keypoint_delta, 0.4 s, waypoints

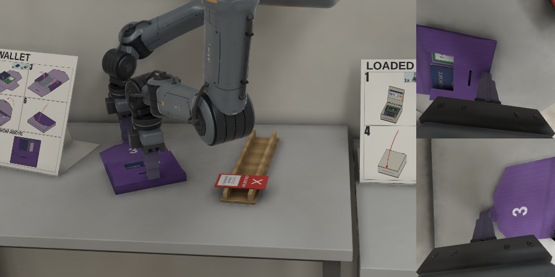R -265 767 1705, -2 100 7, 30 7 -95, 0. L -174 752 1444, 0 100 -1, 30 -1 -95, 0. Base. Camera 1585, -2 42 91, 100 6 0

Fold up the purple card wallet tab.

R502504493500500503500501503 L501505499502500494500500503 B500500500
